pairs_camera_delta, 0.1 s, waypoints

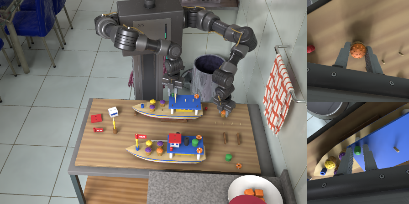R 106 -42 1755, 2 71 71, 93 24 -27, 23. L 389 61 1778, 15 59 79, 74 47 -49, 32. Base. Camera 1328, -1 -72 -70

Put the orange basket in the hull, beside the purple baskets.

R: position x=-10 y=-14 z=-14 rotation rx=+0.0 ry=+0.0 rz=+0.6 | L: position x=+0 y=-14 z=-14 rotation rx=-0.2 ry=-0.1 rz=+0.0 grip=-32 | base forward=+0 left=+0 turn_left=+0.0
